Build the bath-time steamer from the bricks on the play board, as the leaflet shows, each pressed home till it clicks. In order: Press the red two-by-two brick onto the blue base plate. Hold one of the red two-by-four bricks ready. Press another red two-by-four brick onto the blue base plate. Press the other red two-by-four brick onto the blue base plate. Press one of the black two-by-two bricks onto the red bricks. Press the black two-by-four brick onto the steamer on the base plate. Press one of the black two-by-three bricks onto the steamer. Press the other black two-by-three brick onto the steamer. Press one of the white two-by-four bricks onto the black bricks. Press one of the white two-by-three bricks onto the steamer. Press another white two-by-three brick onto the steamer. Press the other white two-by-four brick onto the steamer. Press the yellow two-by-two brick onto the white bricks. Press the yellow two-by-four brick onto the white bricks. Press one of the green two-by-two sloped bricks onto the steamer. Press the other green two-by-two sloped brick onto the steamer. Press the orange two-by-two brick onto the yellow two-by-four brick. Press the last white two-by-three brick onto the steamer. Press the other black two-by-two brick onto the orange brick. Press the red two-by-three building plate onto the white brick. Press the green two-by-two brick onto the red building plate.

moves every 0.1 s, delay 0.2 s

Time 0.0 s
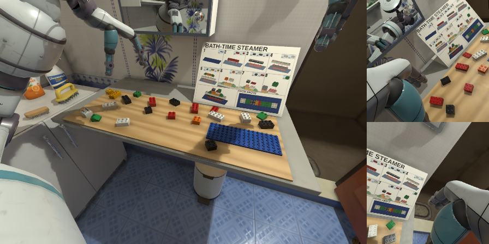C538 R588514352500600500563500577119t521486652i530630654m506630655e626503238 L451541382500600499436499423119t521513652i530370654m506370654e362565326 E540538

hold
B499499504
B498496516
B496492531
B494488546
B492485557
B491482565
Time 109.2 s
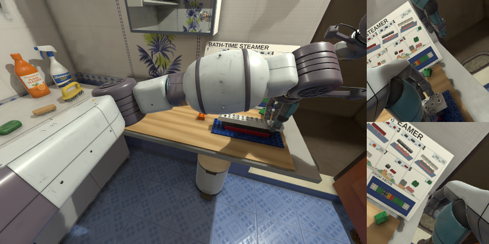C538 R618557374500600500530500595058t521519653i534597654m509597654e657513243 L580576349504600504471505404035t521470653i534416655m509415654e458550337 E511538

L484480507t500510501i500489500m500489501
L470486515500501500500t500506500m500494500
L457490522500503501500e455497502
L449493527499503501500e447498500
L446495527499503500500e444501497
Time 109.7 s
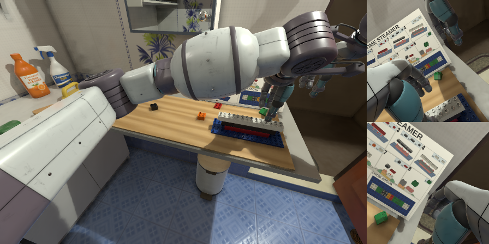C538 R618557374500600500530500595058t521519653i534597654m509597654e657514243 L568568355504600504469505405058t521481653i534403655m509403654e446546338 E511538

L445499527500503500500e443505494
L446500528500503500500e445505491
L446502528500503501500e447505489
L445503528500503501500e447506486
L445504528500503500500e450506484
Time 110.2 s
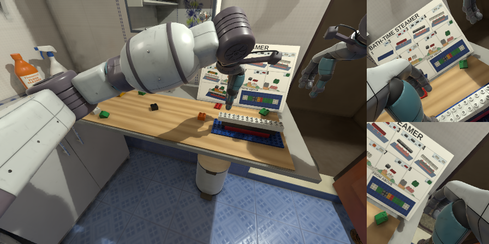C538 R618557374500600500530500595058t521519653i534597654m509597654e657514243 L539567370504600504464505407058t521481653i534403655m509403654e416548335 E511538

L445504528500503500500e452505482
L445506527500503500500e455505481
L446505528500503500500e458504480
L446505528500503501500e462504480
L445506528500503501500e463502479
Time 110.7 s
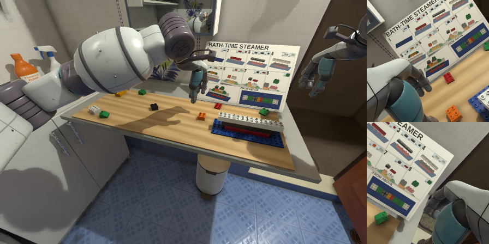C538 R618557374500600500530500595058t521519653i534597654m509597654e657514243 L509570385504600504458505409058t521481653i534403655m509403654e391551325 E511538

L445507528500502500500
L445506527500503500500
L446506527500503500500
L446506528500503500500e476500482
L446507528500503500500e479499483
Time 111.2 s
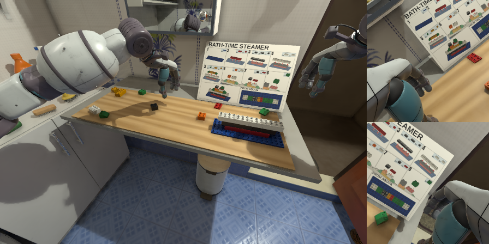C538 R618557374500600500530500595058t521519653i534597654m509597654e657514243 L480573400503600503453505412058t521481653i534403655m509403654e374552314 E511538

L445507528500503501500e482499485
L445507528500503501500e485500487
L445506528500502500500e488501489
L446506528501502500500e491500492
L446506528501503501500e494500494
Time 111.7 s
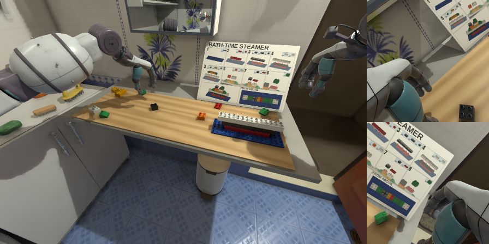C538 R618557374500600500530500595058t521519653i534597654m509597654e657514243 L450577415503600503448504415058t521481653i534403655m509403654e365552307 E511538

L446507527500503501500e498501498
L446506527500503500500
L446506528500503500500
L446505528501503501500
L449505526501502501500e509496509
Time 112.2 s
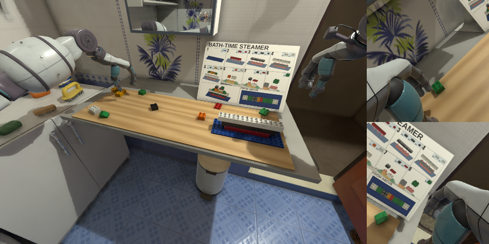C538 R618557374500600500530500595058t521519653i534597654m509597654e657514243 L421580430504600503443504418058t521481653i534403655m509403654e364553306 E511538

L453505523500502501500e512493512
L466503518e512494511
L480502511501501501500
L491501505
hold
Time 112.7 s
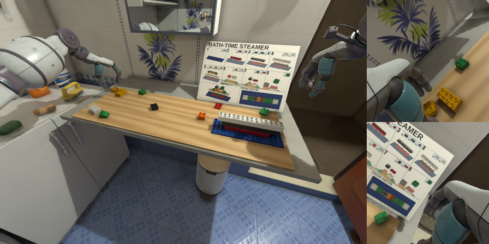C538 R618557374500600500530500595058t521519653i534597654m509597654e657514243 L399582441504600503439505421058t521481653i534403655m509403654e370551311 E511538

hold
hold
L502507506t500497500i500502500m500501500
L504514511t500494500i500505500m500505500
L504519511i500505500
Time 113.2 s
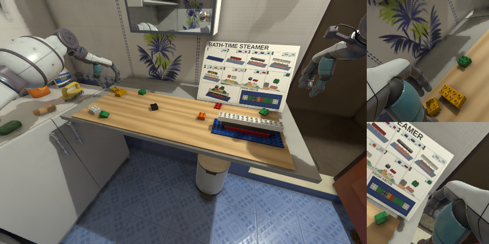C538 R618557374500600500530500595058t521519653i534597654m509597654e657514244 L399584443503600504439505421056t521480653i534404655m509403654e371551312 E511538

L503519508t500496500i500506500m500505500
L501516504t500497500i500506500m500505500
L500511501t500497500i500506500m500505500
L500505500t500497500i500506500m500505500
Lt500497500i500506500m500504500
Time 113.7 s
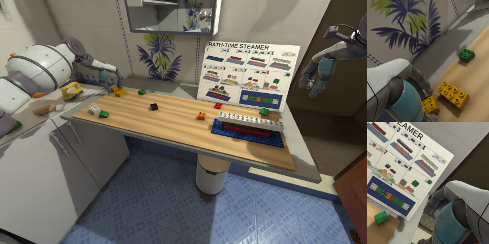C538 R618557374500600500530500595058t521519653i534597654m509597654e657514243 L400592446503600503439504421042t521474653i534412655m509411654e375554315 E511538

Lt500496500i500506500m500504500
Lt500496500i500506500m500504500
Lt500496500i500506500m500504500
Lt500499500i500503500m500504500
Lt500501500i500501499m500504500
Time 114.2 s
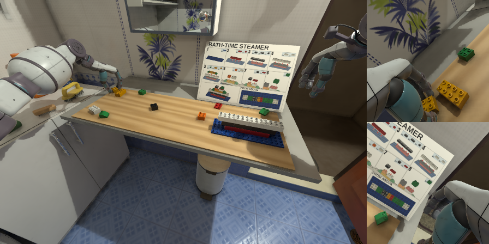C538 R618557374500600500530500595058t521519653i534597654m509597654e657514243 L400592446503600504439505421030t521470653i534421655m509418654e375554315 E511538

L500498500t500498500i500503499m501500500
L500486500t501484497i499509498m500504498
L501473499t503471492i498515496m499510496
L507470496t504463487i497519493m499516493
L515476491500499500500e492490496
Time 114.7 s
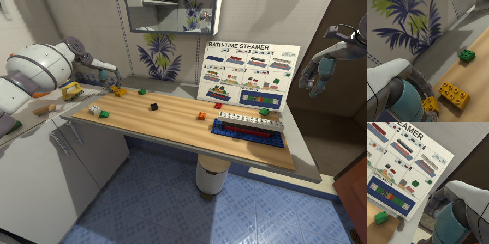C538 R618557374500600500530500595058t521519653i534597654m509597654e657514243 L400586446503600504440505421026t521468653i534423655m509420654e375552315 E511538

L529481484500498500500t504464487i497521492m499517493
L542484477500497500500i497520493
L551488472499497500500t505464487
R500500500 L553490470499497500500e488498490
L555491470500497499500
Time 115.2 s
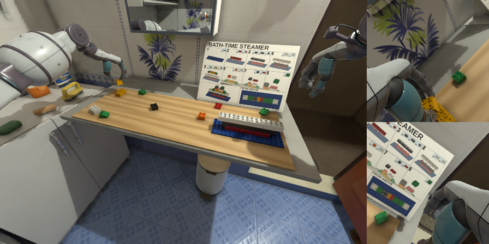C538 R618557374500600500530500595058t521519653i534597654m509597654e657514243 L418576436502600504443504418025t521467653i535423655m510420654e369550310 E511538

L554493470500497499500
L555495470499498499500
L555495470499498499500e503499503
L555496470500497500500e505499504
L555496470500497500500e509498508
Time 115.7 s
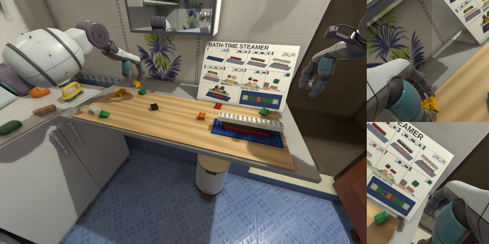C538 R618557374500600500530500595058t521519653i534597654m509597654e657514243 L447572420502600504447504415025t521467653i535423655m510420654e367550308 E511538

L555497470499497499500e512499510
L554498470499497499500e515500512
L554497471500497500500e518500514
L554498470500497500500e523500517
L555498470499498500500t506464487e527499519
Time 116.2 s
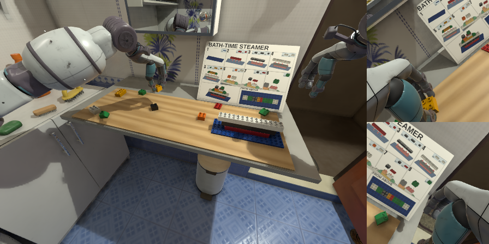C538 R618557374500600500530500595058t521519653i534597654m509597654e657514243 L477571404502600504453505412025t521467653i535423655m510420654e373550314 E511538

L555498470499498500500e528497519
L555498470500497500500
L555498470500497500500
L555499470500497500500
L555499470500497500500e540496519
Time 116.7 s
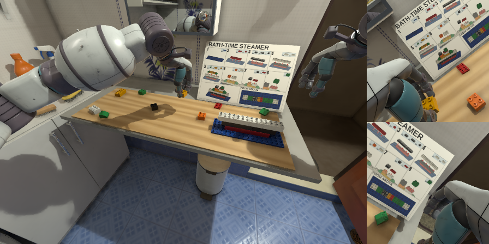C538 R618557374500600500530500595058t521519653i534597654m509597654e657514243 L509569386502600504458504409025t522467653i535423655m510420654e390549324 E511538

L555499470500497500500e545494519
L555498470500497500500e548495518
L555499470500497500500e550496516
L555498471500497500500e553494514
L554499470500497500500e554495511
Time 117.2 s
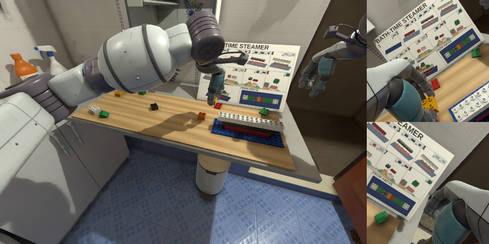C538 R618557374500600500530500595058t521519653i534597654m509597654e657513243 L536569371501600504463504407025t522467653i535423655m510420654e414547334 E511538

L554500470500497500500e555495509
L552498471500498500500e554494506
L548500474500498500500e551496503
L535499481e537496501
L521500488501499500500
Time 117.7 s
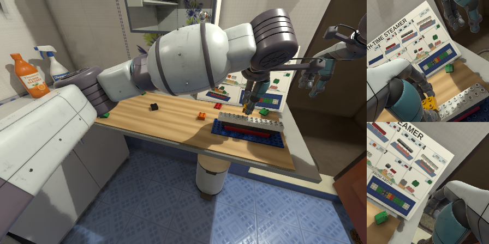C538 R618557374500600500530500595058t521519653i534597654m509597654e657514243 L564568356501600504468504405025t522467653i535423655m510420654e443544338 E511538

L508499495
L502499498500500499500
hold
Lt506464487i496521493
L500501501500499500500
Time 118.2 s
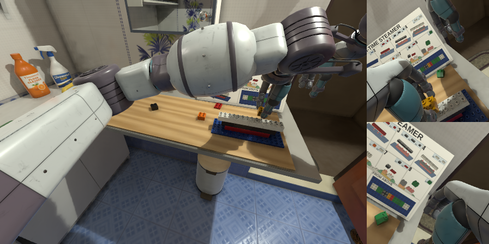C538 R618557374500600500530500595058t521519653i534597654m509597654e657514243 L570568352501600504469505405025t522467653i535423655m510420654e449544338 E511538

L500502501499497500500
L501504501499495499500
L501506501500495499500
L500508500500496500500
L500510500
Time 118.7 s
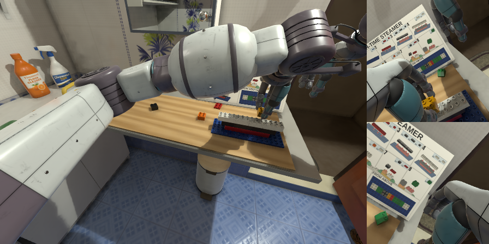C538 R618557374500600500530500595058t521519653i534597654m509597654e657514243 L570570353502600504476504403025t522467653i535423655m510421654e451545338 E511538

L500512500
L500511500
L500508500
L499504501
L498503501
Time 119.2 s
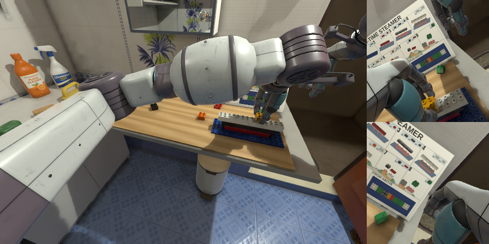C538 R618557374500600500530500595058t521519653i534597654m509597654e657514243 L570575353502600504477504403025t522467653i535423655m510421654e451548338 E511538

L500503501
L502503501
L501503502
L499504503e496499500
L499507502
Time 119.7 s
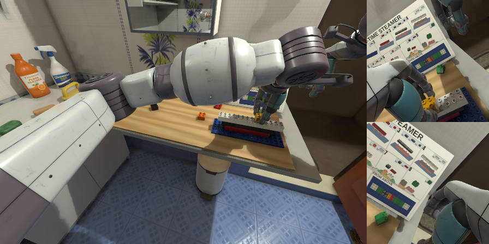C538 R618557374500600500530500595058t521519653i534597654m509597654e657514243 L570575353502600504477504403025t523467653i535423655m509421654e451548338 E511538

L500509500
L500513500i495521492m498515494
L500514500
L500515500t503464487i496520492
hold
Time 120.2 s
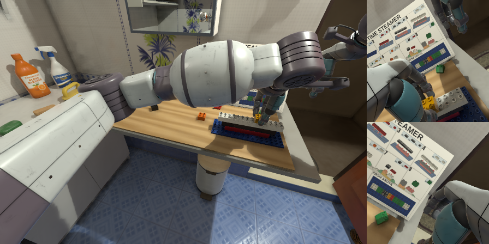C538 R618557375500600500530500595058t521519653i534597654m509597654e657514244 L570576354503600504476505403025t522467653i533423655m508421654e450549339 E511538

hold
hold
L499508501t502482495i499511497m500508497
L499503501t500499500i500500501m500501500
L499502501t500501500i500499500m499500500
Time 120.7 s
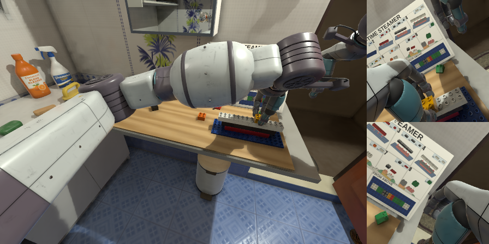C538 R618557375500600500530500595058t521519653i534597654m509597654e657514244 L570576353502600504476504403025t521467653i533422655m508420654e450549339 E511538

L499501500m500499500
L499500500t500500499
L499497500i500499500m500499500
L500486500t500504500i499495500m500496500e500489501
L499474501t500507500i499488499m500490500
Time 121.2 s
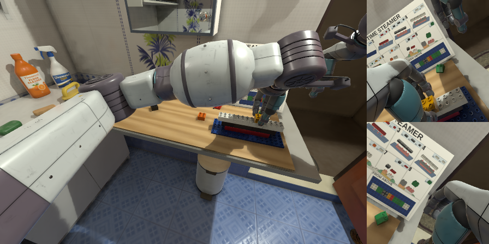C538 R618557374500600500530500595058t521519653i534597654m509597654e657514243 L570576353502600504477504403030t521470653i534420655m508418654e450549338 E511538

L493473503500498500500t500509501i500488499m501489500
L485480507500496500500t500509500i501489499m501489500
L471487515500492500500t500506500i501493500e477482501
L459491522500488500500e465475500
L450494526499485500500e458469497
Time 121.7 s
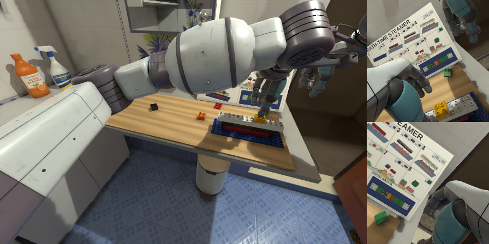C538 R618557374500600500530500595058t521519653i534597654m509597654e657514243 L563565357501600504483504402056t521481653i534404654m509403654e446540339 E511538

L447498527499484500500e458477496
L446500528500484500500e459477494
L447504529500484501500e462483493
L448502529500484500500e464489492
L447506527499484500500e466496492
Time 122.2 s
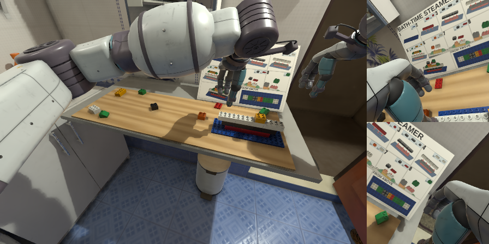C538 R618557374500600500530500595058t521519653i534597654m509597654e657513243 L535563371501600504512504401058t521482653i534403655m509403654e423528336 E511538

L446507528500484501500e467487490
L446507529500484501500e470490490
L447506528500484501500e472500491
L447508528500485501500e473504491
L447509528500485501500e475504491
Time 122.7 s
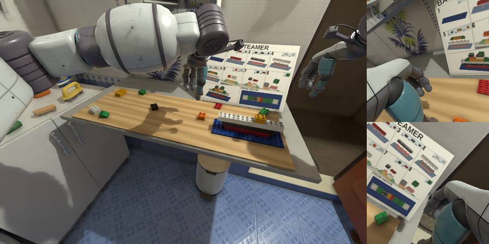C538 R618557374500600500530500595058t521519653i534597654m509597654e657514243 L506567387499600503541503409058t521482653i534403655m509403654e406525331 E511538

L447509528500484500500e479505492
L447509528500484500500e480506492
L447509528500484501500e481507492
L447510528501484501500e484505493
L447510528501484501500e485505493
